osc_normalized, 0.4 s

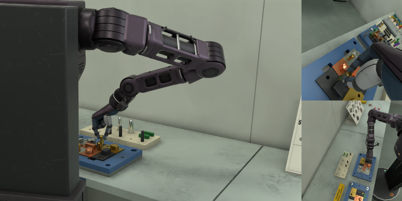R 282 -89 923, 1 0 -100, 13 99 0, 2, tips 13 29 104, 13 49 105, 6 38 52, -8 36 47, -18 35 43. Base. Camera -949 -392 1371, 96 11 -25, 13 -99 3

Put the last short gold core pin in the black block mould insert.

[-0.062, 0.021, -0.108, 0.000, 0.000, 0.000, 1.00, 0.000, 0.000, 0.000, 0.000, 0.000, 0.000, 0.000, 0.000, 0.000, 0.000, 0.000, 0.000, 0.000, 0.000, 0.000, 0.000, 0.000, 0.000]
